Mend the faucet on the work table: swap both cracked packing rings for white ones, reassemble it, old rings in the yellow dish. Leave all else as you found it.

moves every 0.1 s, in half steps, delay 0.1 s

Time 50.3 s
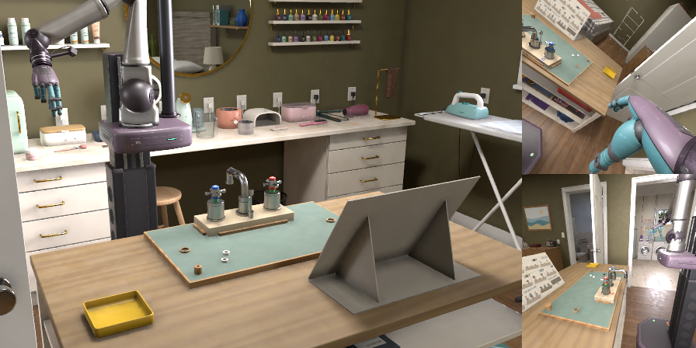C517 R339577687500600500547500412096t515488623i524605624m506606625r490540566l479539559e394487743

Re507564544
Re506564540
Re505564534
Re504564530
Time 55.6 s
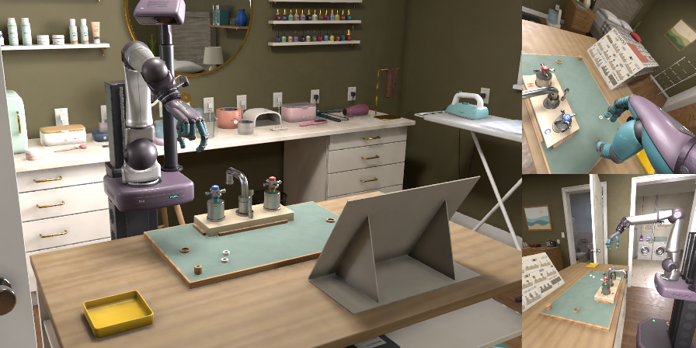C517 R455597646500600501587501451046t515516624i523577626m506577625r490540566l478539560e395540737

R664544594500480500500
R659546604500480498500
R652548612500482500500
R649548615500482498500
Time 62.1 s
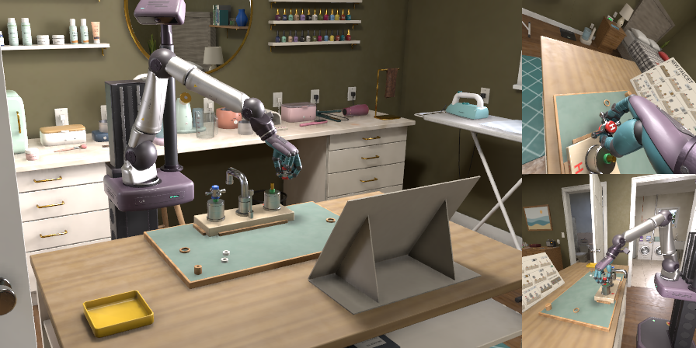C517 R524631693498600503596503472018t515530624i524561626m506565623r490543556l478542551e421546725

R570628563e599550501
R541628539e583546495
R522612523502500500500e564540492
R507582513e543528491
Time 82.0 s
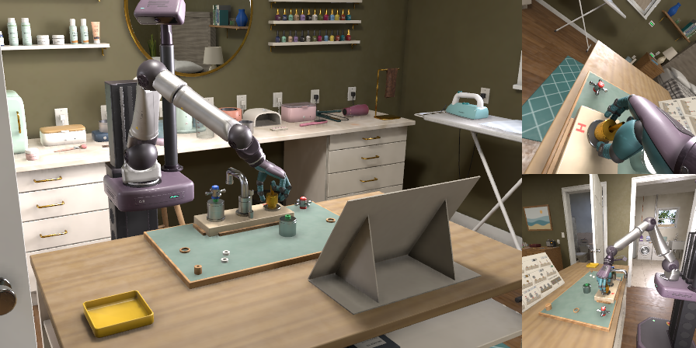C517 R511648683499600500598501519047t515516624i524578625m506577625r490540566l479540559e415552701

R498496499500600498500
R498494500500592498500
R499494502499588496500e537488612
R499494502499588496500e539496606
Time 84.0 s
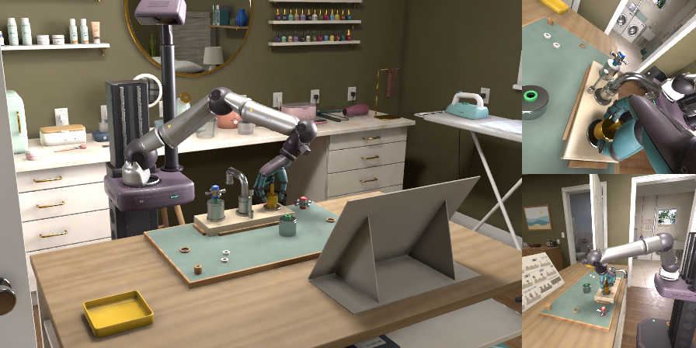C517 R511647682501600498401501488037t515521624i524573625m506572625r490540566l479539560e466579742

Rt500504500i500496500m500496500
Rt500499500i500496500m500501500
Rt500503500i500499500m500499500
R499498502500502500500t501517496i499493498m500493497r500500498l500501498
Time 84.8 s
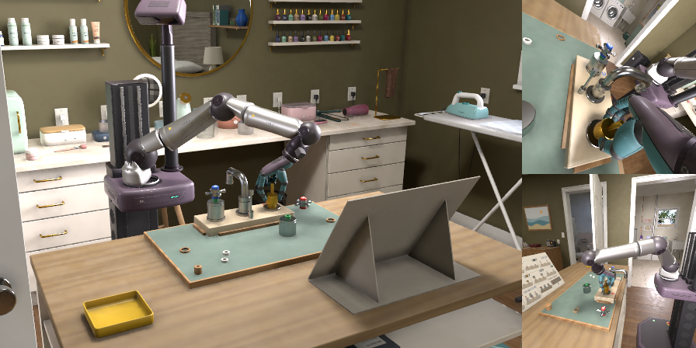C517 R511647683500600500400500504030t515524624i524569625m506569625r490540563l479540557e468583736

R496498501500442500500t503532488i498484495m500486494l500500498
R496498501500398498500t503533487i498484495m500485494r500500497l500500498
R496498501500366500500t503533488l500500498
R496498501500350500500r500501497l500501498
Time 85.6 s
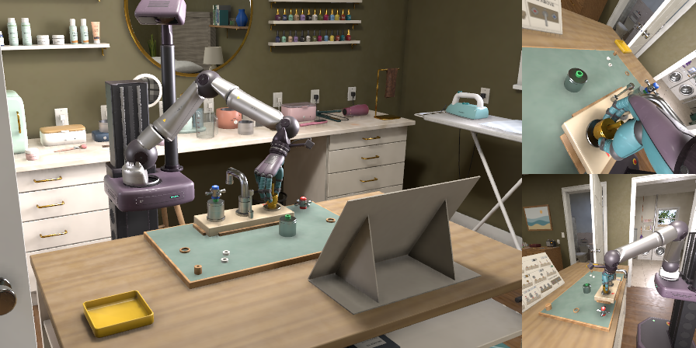C517 R511647682501600501451501413029t515524624i524568625m506568624r490541558l478541552e454566752

R499498502498342499500
R499498502498348499500r499502499
R497498503498364499500
R497498503500382498500
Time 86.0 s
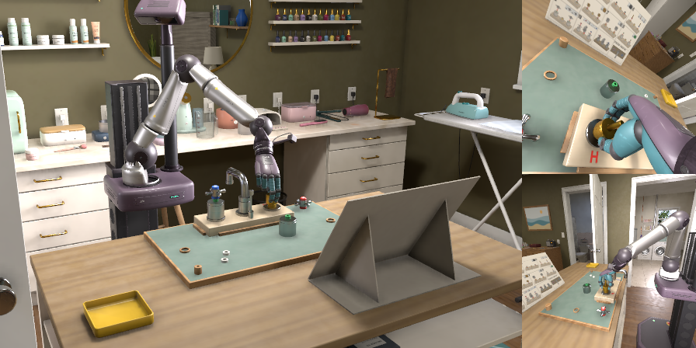C517 R511647682500600501529501404029t515524624i524569625m507568625r490543556l478542551e437552749

R497500503500396498500
R497498503500404498500e441480406
R499498502500410498500
R499498502500414498500e455496404
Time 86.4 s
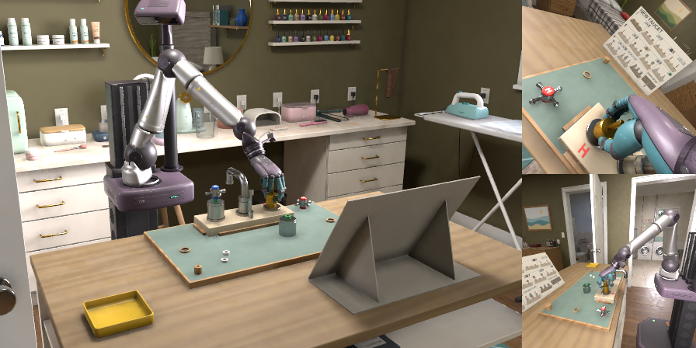C517 R511647682499600501571501430029t515525624i524569625m507569625r489543556l478542550e425546736

R498498500500414498500
R498498500501412498500e461512394
R499498502501410498500
R499498502504406499500
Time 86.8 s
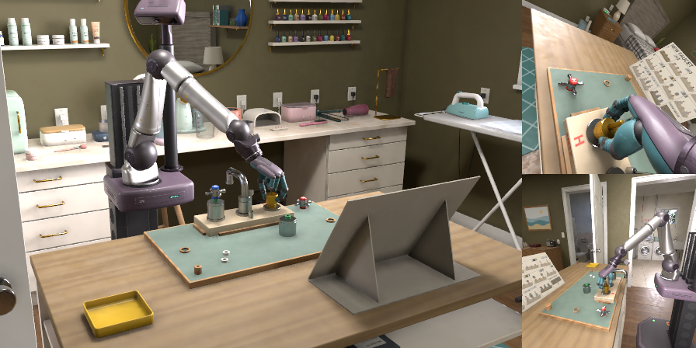C517 R511647682499600499595501468029t515525624i524569625m507569625r489543556l478542550e418546721

R499498502504390499500
R499498502504370499500
R499498502506354499500
R499498502506346499500
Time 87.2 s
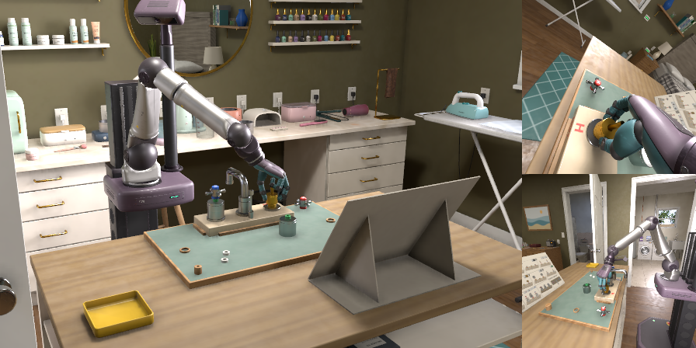C517 R511647682499600498598502521029t514525624i524569625m507569625r489543556l478542550e415551705

R497496503506344499500
R497498503504342499500
R496498501504342501500
R496498501502342501500t504527491i498487497m499488496
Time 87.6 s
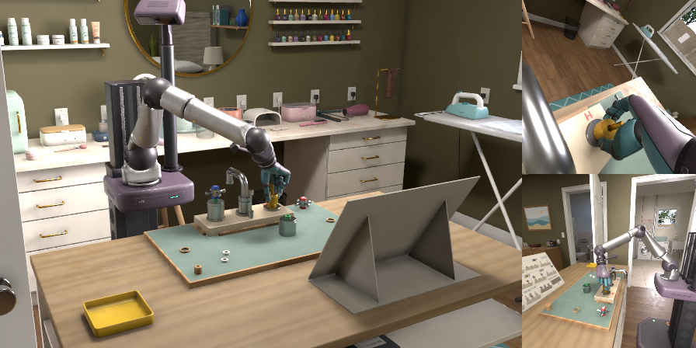C517 R511647682501600498544501590029t514524624i524568625m506568624r489543556l478542550e422564687

R496498501503342503500t501511498i499495499m500495499
R496498501503348503500t499499500i500501500m500501500
R496498501503384503500t498497500i500503500m501504500
R496498501503436503500t499496499i500505500m500506500
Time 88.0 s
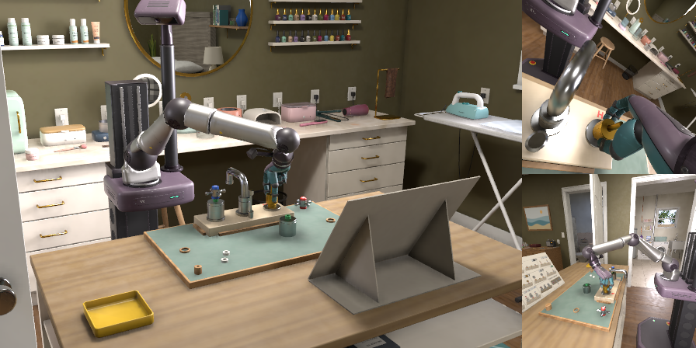C517 R511647683502600499466502594032t515522625i524570625m506569625r489543556l478542550e438579683

R496498499503510503500t499492499i500509500m500510500r500499502l500499501
R494498500500576502500i500506500m500506500r500498506l501498505
R496498499500622500500t500497500r500498504l500498504
R496496499500646500500r500499507l501499506e391414495
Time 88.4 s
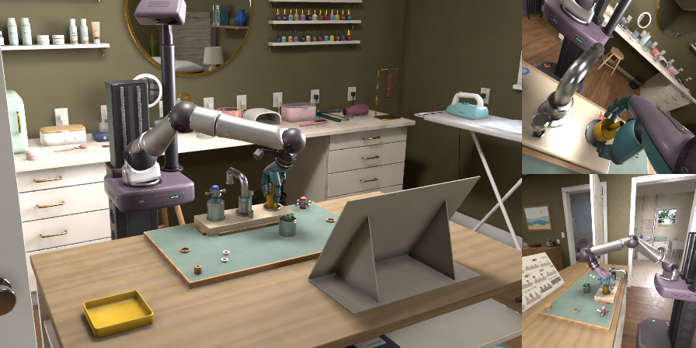C517 R511647683501600499467501594048t514515624i524578625m506578625r490541559l478540553e442582684

R496496501502656500500t501502501m500500501r500499505
R496496501504660499500r500499505l501499504
R496498499504660499500r500500502l500500502
R496498499504660499500
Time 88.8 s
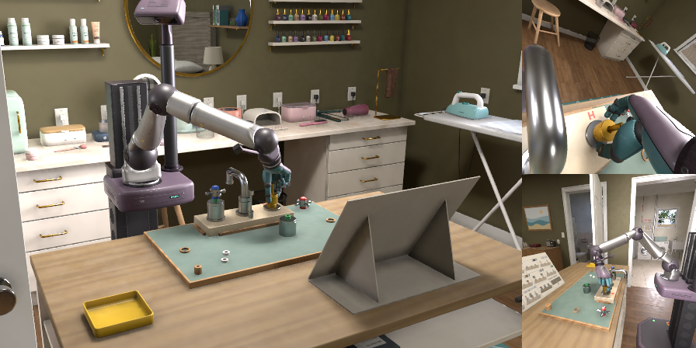C517 R511647683500600499533501594047t515516624i524578625m507578625r490540565l479539558e426569684

R495498497501660498500l500500501
R495498497501658498500
R495498497500644498500
R495496497500626498500
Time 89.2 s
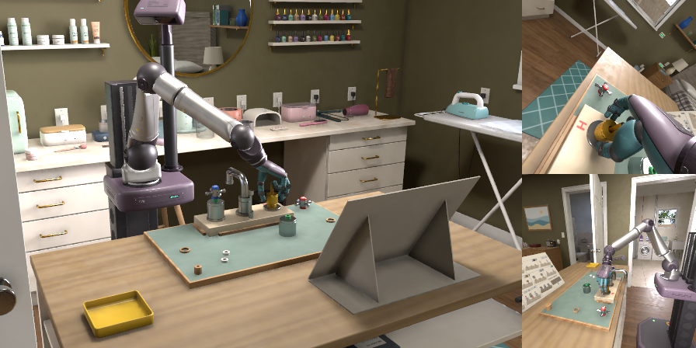C517 R511647683499600500595501531047t515516625i524578625m507578626r490541566l478539560e415554698

R497496497500610498500
R498494499499598496500
R498494500499592496500
R498492500499588496500e538490608
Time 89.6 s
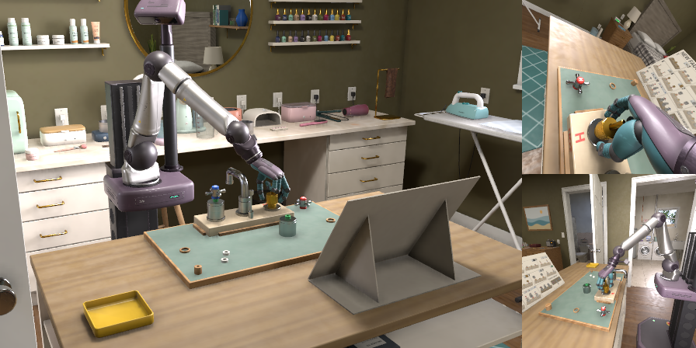C517 R511648683498600500598502480047t515516625i524578625m507578626r490541566l478539560e417547716

R498494500500586498500e540498599
R500494500500590498500
R500496500498594499500
R500494500498596499500
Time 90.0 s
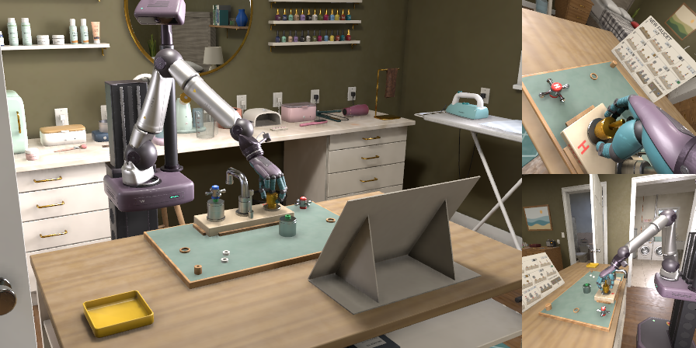C517 R511648683499600502575502434047t515516625i524578625m507578626r490541566l478539560e423546732

R500492498496608499500
R500492498496626501500e586548585
R500494498496642501500e604564575
R500494500498654500500
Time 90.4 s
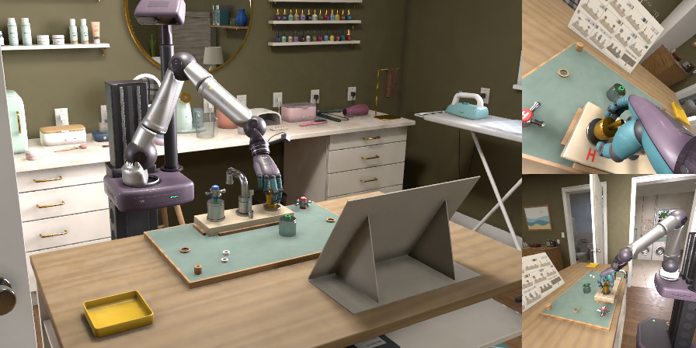C517 R511647683500600502529501404047t515516625i524578625m507578626r490541566l478539560e433550746

R498496500498658500500
R499498502498658500500
R497500505500658502500
R498502507502658501500t500501500m500498500
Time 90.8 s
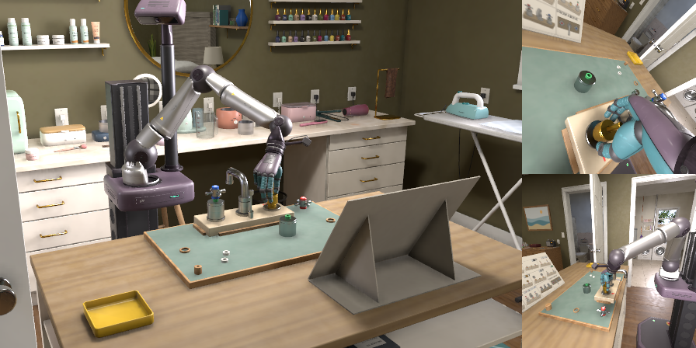C517 R511646682502600500450500413047t515516625i524578625m507578626r490541566l478539560e449561753

R498502507502658501500t500505500i500496501m500494500
R499502504504656501500
R497500503505628503500t500505500i500495500m500494500
R497500503505584503500t500505500i500493500m500494500
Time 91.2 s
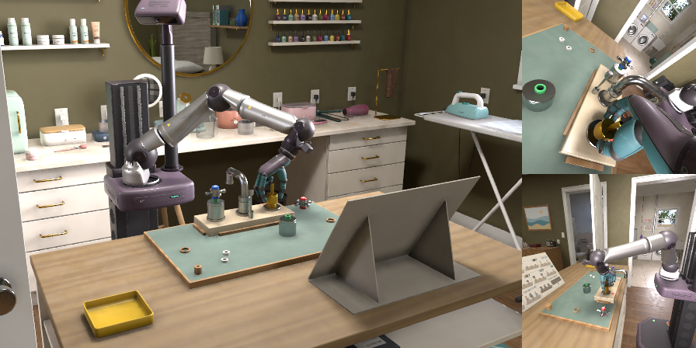C517 R511647682502600498403501476038t515520625i524574626m506572626r490541566l478539560e464576744

Rt500505500i500493500m500494500
Rt500500499i500494500m500499500
Rt500503499i499498499m500497499
Rt502518496i498493498m499491497r500500498l501500498
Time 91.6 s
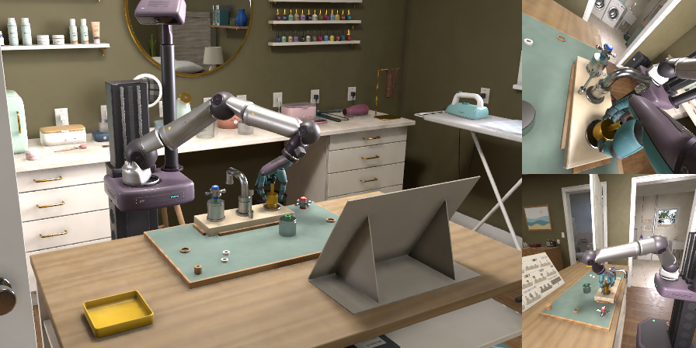C517 R511647683500600500400500503034t515521625i525569626m507570626r490541566l478539560e468582736

Rt503531491i498487496m499485494r500500497
R498498500500472500500t504537486i498483494m499482492l501500497
R498498500500430500500i498482494r500500497l501500497
R496498501500386498500t503535487m499482493r500500497
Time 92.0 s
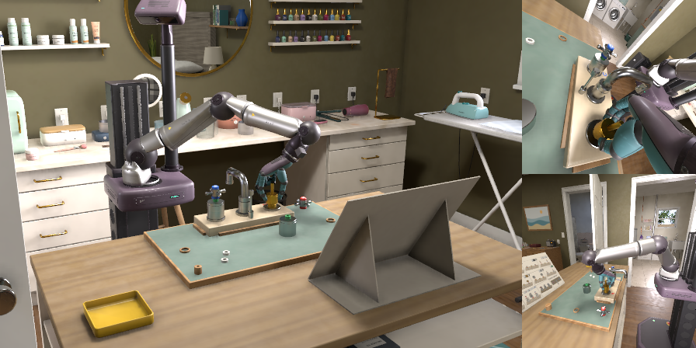C517 R511647683500600500400500498029t515524624i524568625m506568625r490540563l479539557e468582736

R496498501500360500500l501500498
R496496501498346500500r500500497l500500498
R498498500498342500500
R499498502498340500500r500501497l500500498
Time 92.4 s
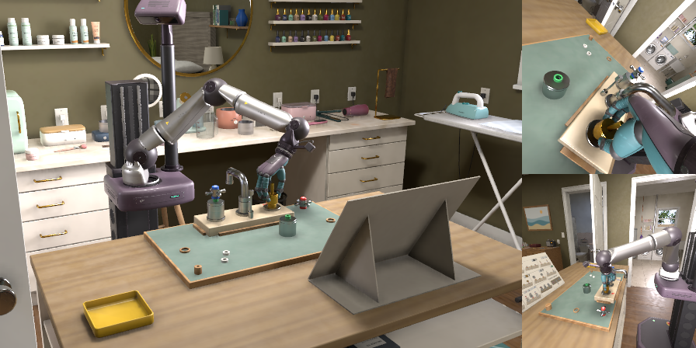C517 R511647682501600501424501435028t515524624i525568625m505568625r490540560l479539554e461572748

R499498502498340500500
R497498503498340500500
R497498503498340499500m501483493r500501498l500501499
R497498503498352499500
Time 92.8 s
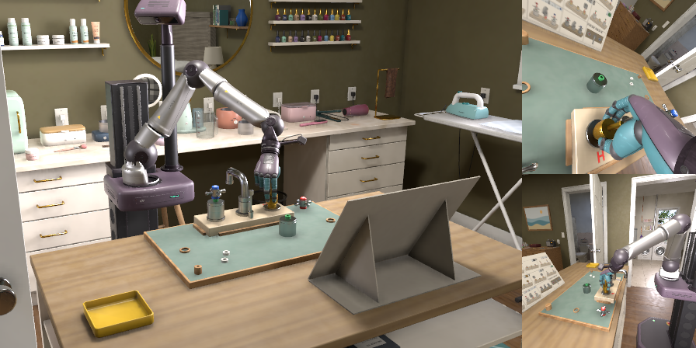C517 R511647682500600501485501401028t515524624i525568625m505568625r490541558l479539553e444557752

R497498505498370499500
R497498505498386499500r500501499l500501499
R497498505500398498500
R497498503500406498500e441484406
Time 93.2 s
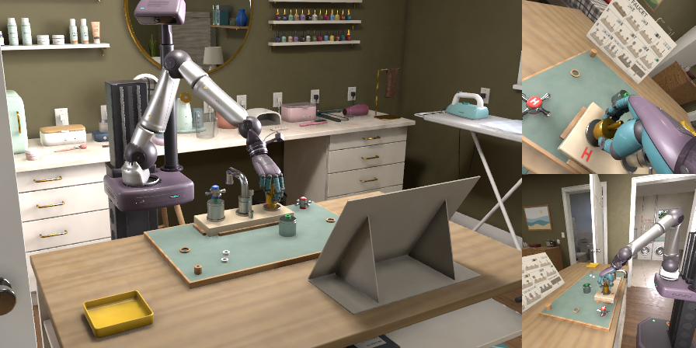C517 R511647682499600501555501416028t515525624i525568625m506568625r490542556l478540552e429547742

R497498503500412498500e449492406
R497498503500414498500e456500408
R497498503500414498500
R496498501501412498500
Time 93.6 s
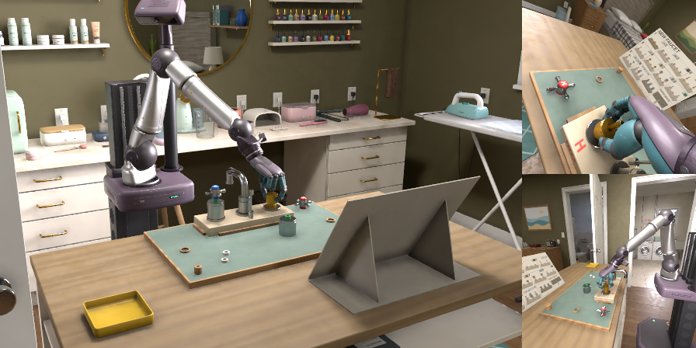C517 R511647682499600500587500451028t514525624i525568625m506569626r490542556l478541551e421545728

R497498503502410500500
R499498502504402499500
R499498502504384499500e486548373
R499498502504366499500
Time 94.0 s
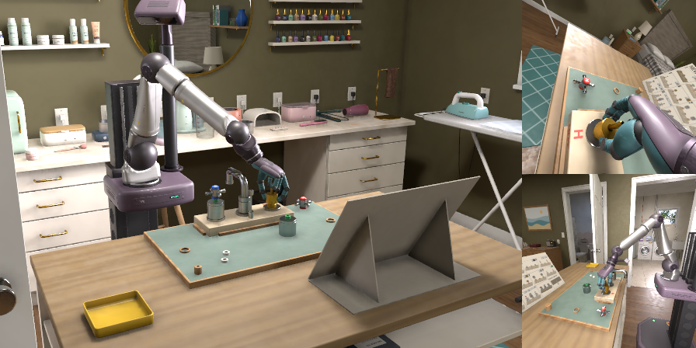C517 R511647682499600498600501495029t514525624i525568625m506569626r490542556l478541551e416548712

R499496502506350499500
R497496503506344499500
R496496501506342499500
R496498501504342499500
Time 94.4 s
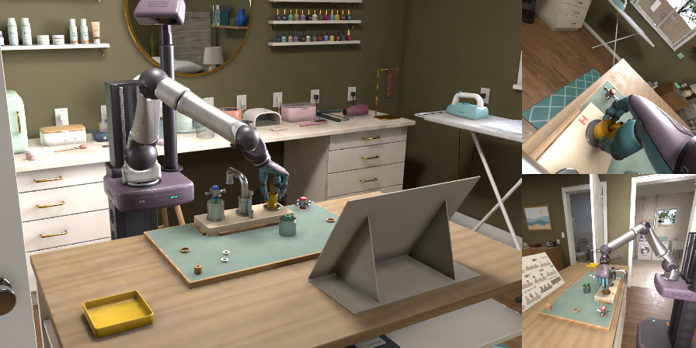C517 R511647683500600498572501569029t513524624i525567625m506568626r490542556l478541551e417558693

R496498501502342501500
R496498501502342501500t503524493i497489497m500488496l500501500
R496498501503342503500t500506499i499497499m500497499l500501500
R496498501503356503500t499499500i500501500m500502500l500499500
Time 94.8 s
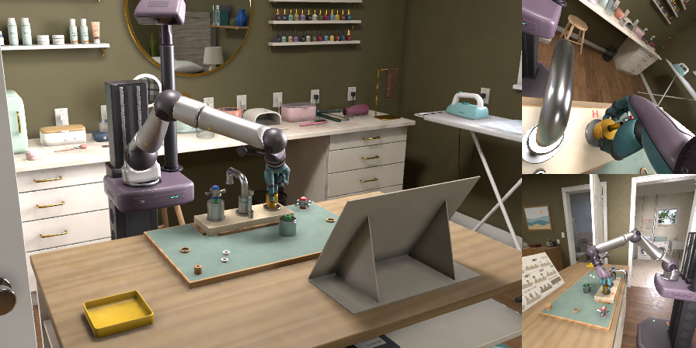C517 R511647683502600499499502600030t515523624i525567625m506568626r490542556l478541551e431573683

R496498501501398504500t499497500i501503500m500504500l500499500
R496498501501458504500t499493499i500506500m500507500r500500501l500499501
R496498499501532504500t499492499i499511500m500509500r500500503l500500503
R496498499502592501500t500494500i499507500m500506500r500499504l501499503
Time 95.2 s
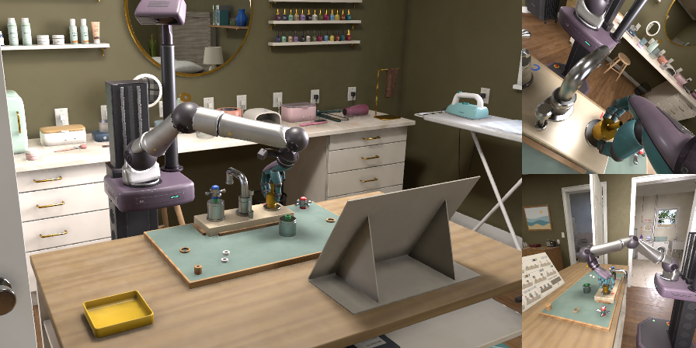C517 R511647683501600500451501587040t514518624i525572625m506574626r490542556l478541551e444583685

R496496499502630500500t501499500i499503500r500498507l501499506
R496496501502648500500e389412501
R496496501502656500500t501502500r500500503
R496498501502660500500m500499499r500500502l500500502
